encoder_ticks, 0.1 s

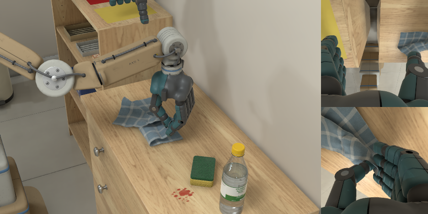R joints 42 37 60 32 -104 37, 613 -471 79, 1 0 -100, 74 -68 1, 0, tips 0 -11 181, 43 8 184, 14 8 184, -14 8 184, -43 7 184. L joints 91 -6 26 17 -108 121, 659 -69 288, 1 0 -100, 1 -100 0, 156, tips 0 97 180, 43 -93 183, 14 -93 183, -14 -93 183, -43 -93 183. Torso joints 585. Camera 92 -1513 940, 35 74 -57, 91 -42 0
2529,2465,2729,2415,862,2470,0,0,-11,181,43,8,184,14,8,184,-14,8,184,-43,7,184,3088,1975,2342,2240,818,3420,156,0,97,180,43,-93,183,14,-93,183,-14,-93,183,-43,-93,183,585

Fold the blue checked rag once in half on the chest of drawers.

2551,2455,2663,2399,897,2482,0,0,16,165,43,-4,178,14,-4,178,-14,-4,178,-43,-4,178,3088,1976,2343,2241,817,3421,156,0,97,180,43,-93,183,14,-93,183,-14,-93,183,-43,-93,183,585
